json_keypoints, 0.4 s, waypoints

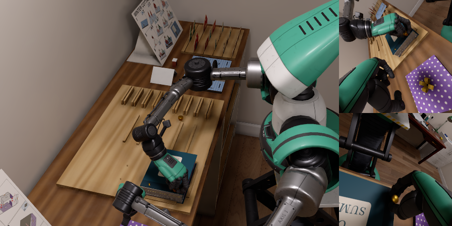R 393 46 876, 0 -2 -100, -89 45 -1, 13, tips 14 32 124, 24 58 125, 6 62 125, -11 43 56, -22 42 51. L 517 225 940, 29 -5 -95, 20 98 1, 18, tips 17 -23 107, 17 -70 108, 6 -44 74, -10 -40 66, -21 -39 59. Base. Camera 349 1049 1923, 5 -80 -60, -100 -7 0
{"right": {"points": [392.9, 48.2, 996.4, 407.8, 38.4, 876.6, 378.1, 53.6, 876.3], "thumb": [13.5, 31.5, 123.8], "index": [23.8, 57.8, 124.9], "middle": [6.4, 61.9, 125.0], "ring": [-10.6, 43.0, 55.6], "little": [-22.1, 41.7, 51.1]}, "left": {"points": [482.2, 231.8, 1054.2, 521.4, 244.0, 939.8, 513.6, 206.4, 939.6], "thumb": [17.2, -23.5, 106.6], "index": [16.8, -70.2, 107.9], "middle": [6.0, -43.5, 74.0], "ring": [-10.1, -40.4, 65.8], "little": [-21.2, -39.2, 59.3]}, "base": [0.0, 0.0, 0.000]}

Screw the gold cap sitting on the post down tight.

{"right": {"points": [392.5, 48.8, 996.3, 399.7, 39.6, 876.5, 385.0, 53.4, 876.2], "thumb": [22.5, 50.6, 116.8], "index": [21.9, 50.1, 121.4], "middle": [6.1, 52.4, 121.3], "ring": [-10.8, 43.2, 55.2], "little": [-21.4, 41.0, 51.4]}, "left": {"points": [482.0, 231.6, 1054.2, 521.2, 243.8, 939.8, 513.4, 206.3, 939.6], "thumb": [17.1, -23.5, 106.5], "index": [17.5, -70.5, 107.9], "middle": [6.5, -43.1, 73.9], "ring": [-10.2, -40.8, 65.0], "little": [-21.5, -39.3, 58.7]}, "base": [0.0, 0.1, 0.000]}
